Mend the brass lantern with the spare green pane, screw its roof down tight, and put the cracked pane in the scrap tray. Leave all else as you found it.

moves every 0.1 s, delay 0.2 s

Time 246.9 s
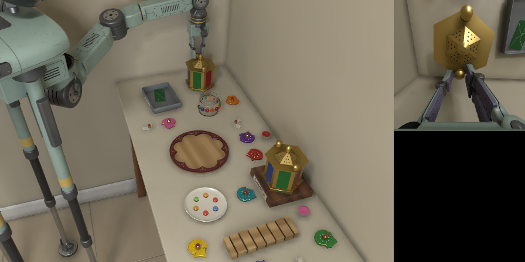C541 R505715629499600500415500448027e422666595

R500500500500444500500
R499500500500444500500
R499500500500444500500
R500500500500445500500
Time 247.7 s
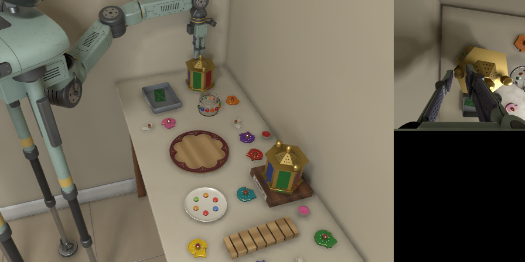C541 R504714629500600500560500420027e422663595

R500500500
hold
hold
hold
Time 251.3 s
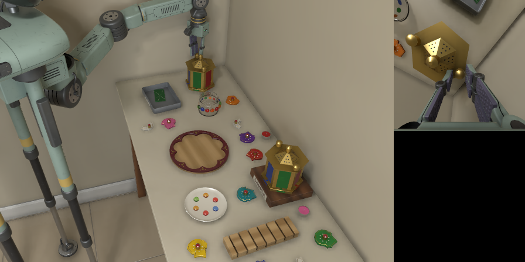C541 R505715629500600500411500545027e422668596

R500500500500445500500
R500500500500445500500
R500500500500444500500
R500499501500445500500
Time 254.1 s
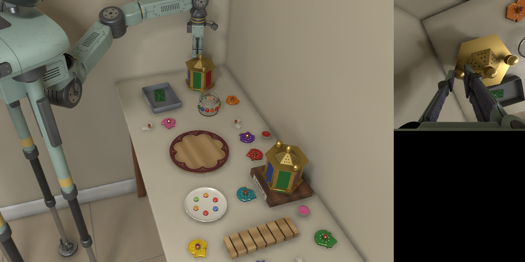C541 R505715630500600500477500403019e422665595

R500500500500554500500
R500500500500555500500
R500500500499555500500
R500500500499555500500
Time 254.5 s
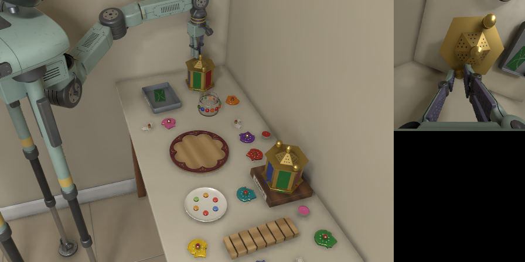C541 R505715630500600500413500451019e422666596

R500500500500556500500
R500500499500556500500
R500500499500556500500
R500500499500552500500
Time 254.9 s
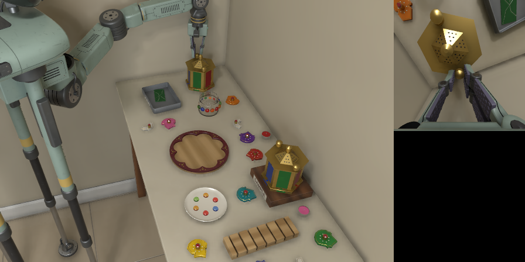C541 R505715630500600500405500530019e422668596

R500500500500532500500
R500500500500512500500
hold
hold
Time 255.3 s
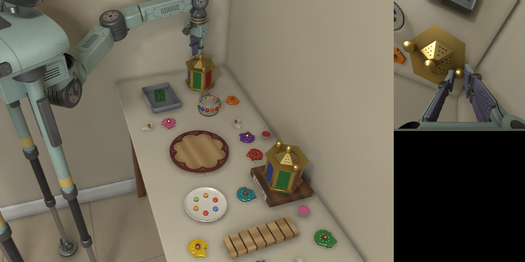C541 R505715630500600500431500572019e422668596

R500500500500500500510
R500500500500500500507
hold
hold
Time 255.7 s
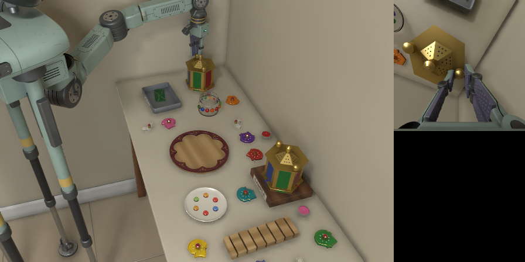C541 R505715629500600500431500573027e422668596

R500500500500496500500
R500500500500477500500
R500500500500456500500
R500499500500447500500
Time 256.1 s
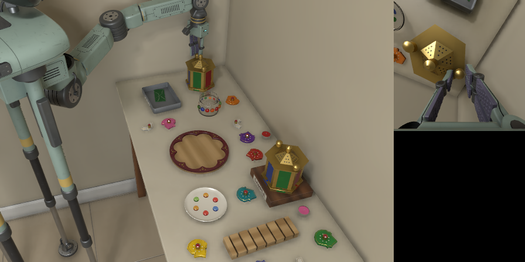C541 R505715629500600500421500562026e422668596

R500500500500446500500
R500500500500444500500
R500500500500445500500
R500499500500444500500
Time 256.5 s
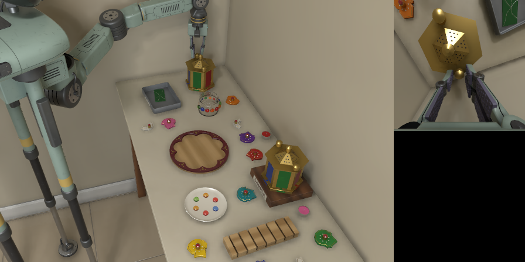C541 R505715629499600500401499487026e422667596

R500500500500445500500
R500500500500445500500
R500500500501444500500
R500500500501444500500
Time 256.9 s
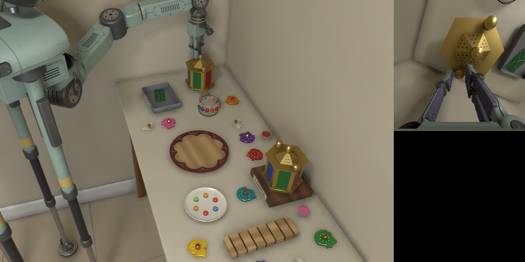C541 R505715629500600499443499418026e422666595

R500500500500444500500
R500500500500445500500
R500500500500445500500
R500500500500445500500
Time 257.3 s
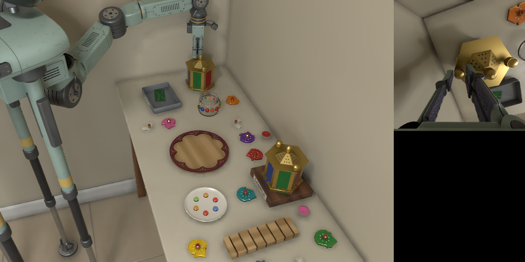C541 R505715630499600500523500403026e422664595

R499500500500448500483
R500500500500468500500
R500500500500489500500
hold
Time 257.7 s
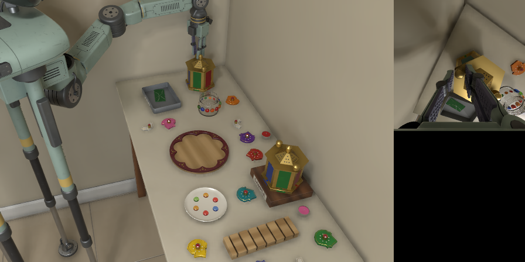C541 R504715629500600500579500439020e422663595

hold
hold
R500500500500504500500
R500500500500523500500
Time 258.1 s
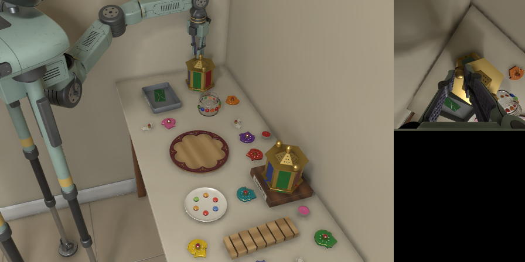C541 R504715630500600500580500440019e422663595

R500500500500544500500
R500500500500553500500
R500500500500555500500
R500500500500556500500
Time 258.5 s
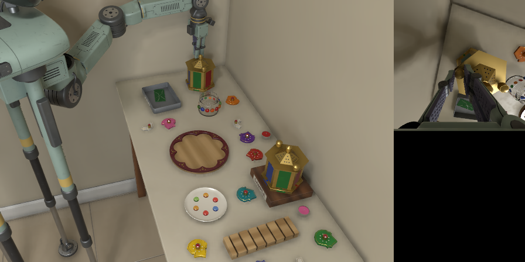C541 R504715630500600500539500408019e422664595

R500500500500555500500
R500500500499554500500
R500500500499554500500
R500500499500555500500
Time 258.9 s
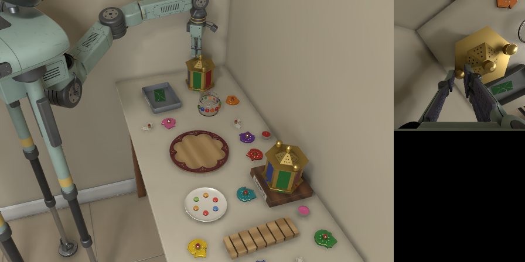C541 R505715630500600500457500409019e422666595

R500500499500556500500
R500500499499556500500
R500500500499555500500
R500500500500556500500
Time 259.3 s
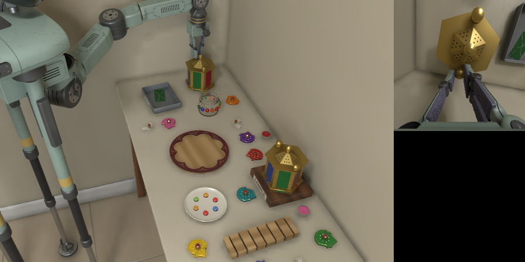C541 R505715630500600500405500469019e422667596

R500500499500556500500
R500500499500556500500
R500500499500551500500
R500500500500532500500
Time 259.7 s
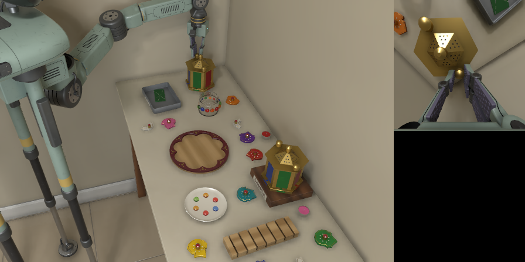C541 R505715630500600500413500550019e422668596

R500500500500512500500
hold
hold
R500500500500500500510
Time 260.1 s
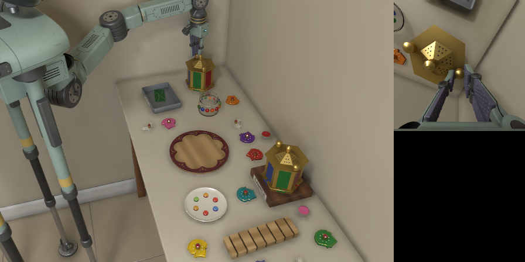C541 R505715629500600500431500572019e422669596

R500500500500500500508
hold
hold
R500500500500496500500
R500500500500477500500
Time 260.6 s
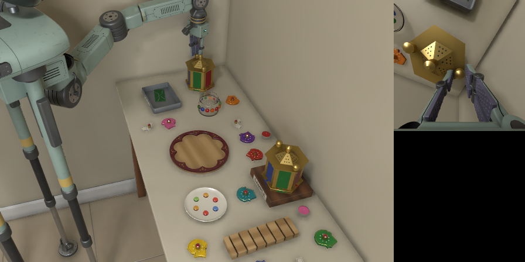C541 R505715629500600500431500572027e422669596

R500500500500457500500
R500499500500447500500
R500499500500445500500
R500500500500445500500
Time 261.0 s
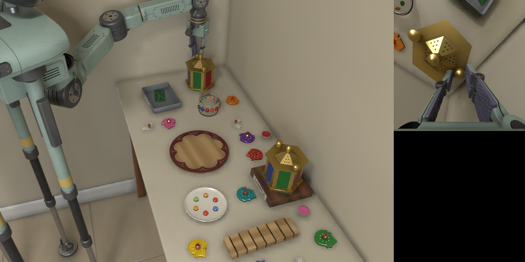C541 R505715629500600500407500536027e422668596

R500501500500445500500
R500500500500445500500
R500500500500445500500
R500500501500444500500
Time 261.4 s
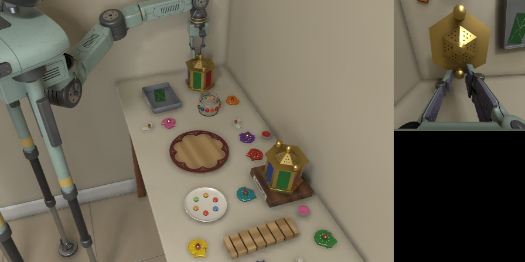C541 R505715629500600500410500456027e422667596

R500500501500444500500
R500499500500445500500
R500500499500446500500
R499500500500444500500
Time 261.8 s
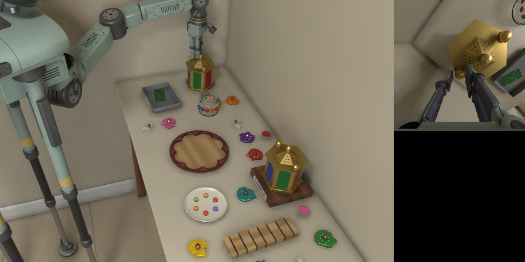C541 R505715630500600500471500404027e422666595

R499500500500444500500
R500500500500444500500
R500500500500450500483
R500500500500468500500
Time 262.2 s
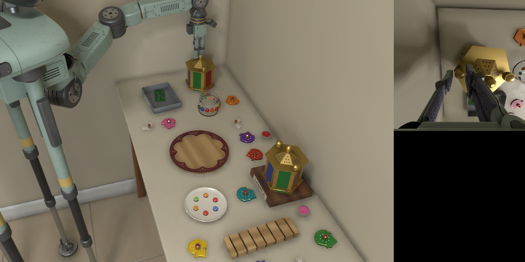C541 R504715630500600500552500414027e422664595

R500500500500488500500
R500500500
hold
hold
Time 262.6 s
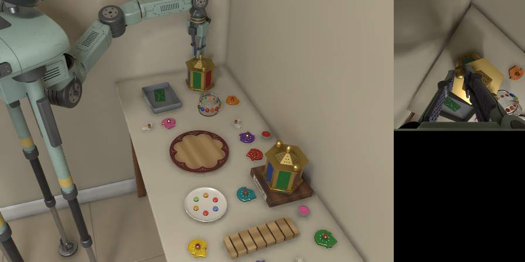C541 R504715630500600500580500440020e422663595

hold
hold
R500500500500504500500
R500500500500523500500
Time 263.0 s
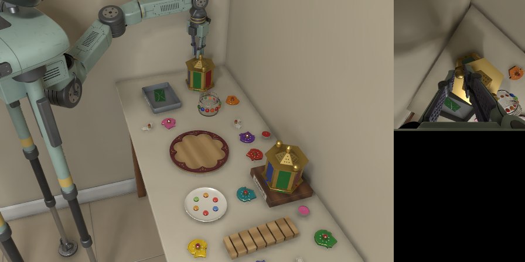C541 R504715630500600500580500440019e422663595

R500500500500543500500
R500500500500553500500
R500500500500556500500
R501500500500556500500
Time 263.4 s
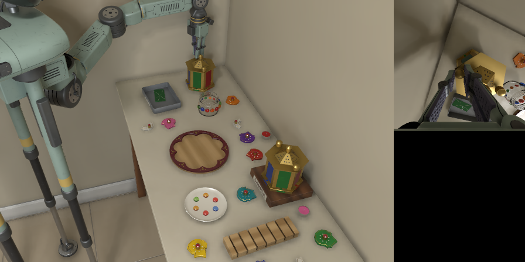C541 R504715630500600500548500412019e422665595

R501500499500555500500
R500500499500555500500
R500500499500556500500
R500500499500555500500
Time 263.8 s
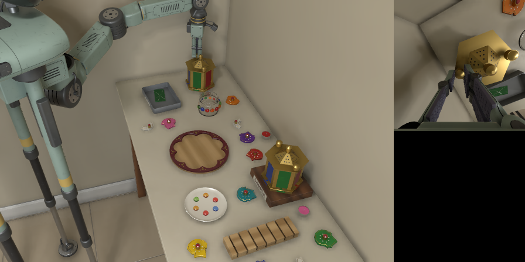C541 R505715630500600500467500405019e422666596

R500500499500555500500
R500500499500556500500
R500500499500555500500
R500500499499555500500
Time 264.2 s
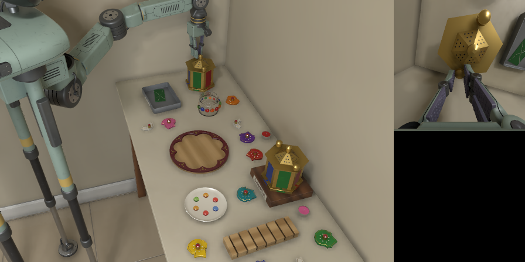C541 R505715630500600500408500460019e422667596

R500500499499556500500
R500500499500556500500
R500500499500552500500
R499500500500532500500
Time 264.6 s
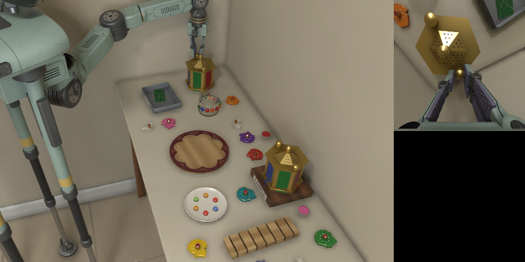C541 R505715630500600500408500540019e422669596

R500500500500512500500
hold
hold
R500500500500500501510
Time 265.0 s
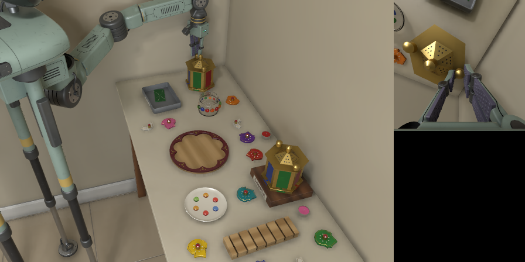C541 R505715629500600500431500572019e422669596

R500500500500500501508
hold
hold
R500500500500496500500
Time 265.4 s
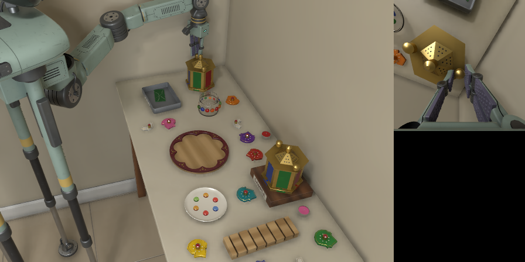C541 R505715629499600500431500573027e423669596

R500500500500477500500
R500500500500456500500
R500500500501446500500
R500500500501446500500
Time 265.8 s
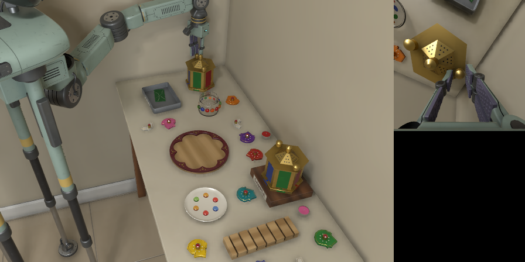C541 R505715629499600500416500554027e423669596

R500500500500446500500
R499500501500444500500
R500500500500445500500
R500500500500445500500
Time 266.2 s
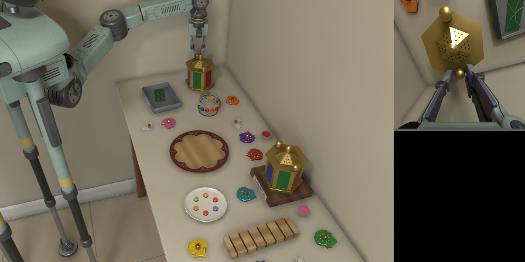C541 R505715629499600500403499475027e422667596

R500499500501444500500
R500499500501445500500
R500500500500445500500
R500501500500445500500
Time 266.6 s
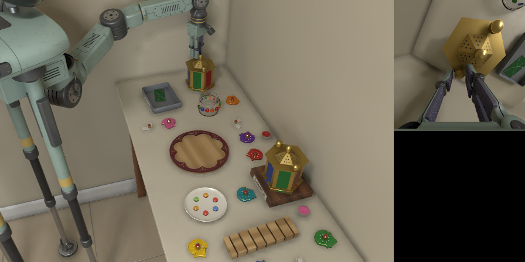C541 R505715630499600500453500412027e422666595

R500500500500444500500e499493498
R499500500500444500500
R499499500501444500500
R500500500501448500483
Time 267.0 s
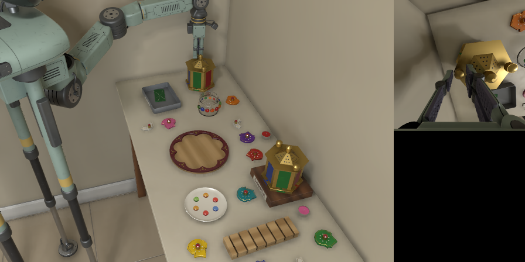C541 R505715630499600499532500405027e422664595

R500500500500468500500
hold
hold
hold
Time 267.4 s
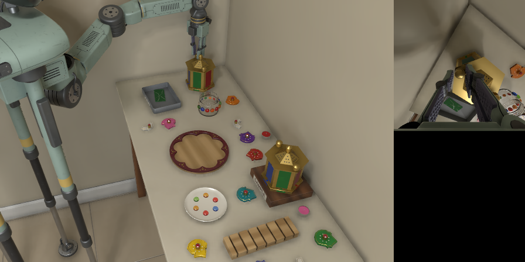C541 R504715630499600500580500440021e422663594

hold
hold
hold
R500500500500503500500
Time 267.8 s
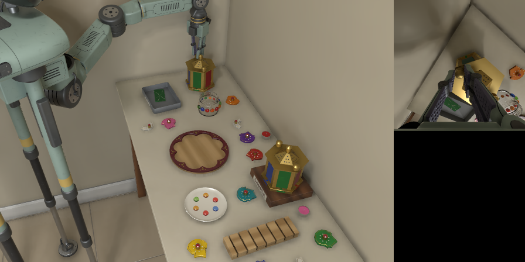C541 R504715630499600500580500440019e422663594

R500500500500523500500
R501500500500544500500
R501500500500553500500
R501500500500555500500
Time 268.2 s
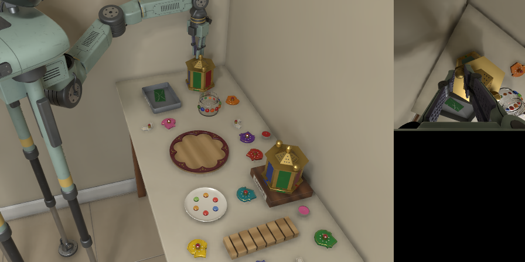C541 R504715630499600500564500423019e422663595

R501500500500556500500
R501500500499556500500
R501500500499555500500
R501500499499555500500
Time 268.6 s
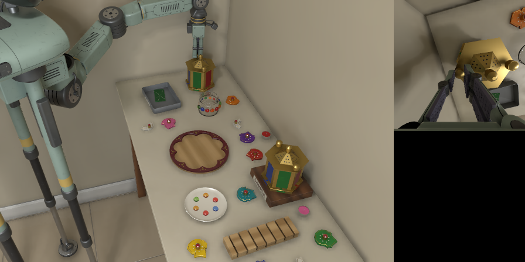C541 R504715630499600500488500401019e422665595

R500500499499555500500
R500500499499556500500
R500500499499555500500
R500500499499556500500
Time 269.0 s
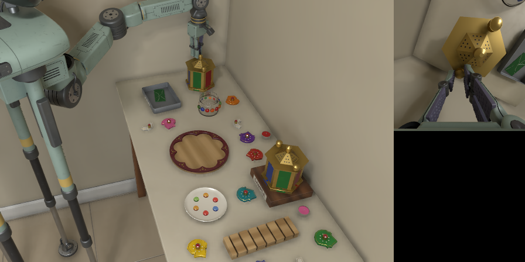C541 R505715630500600501419500442019e422667596

R500500499499556500500
R500500499499556501500
R500500499500556501500
R499500499500551500500
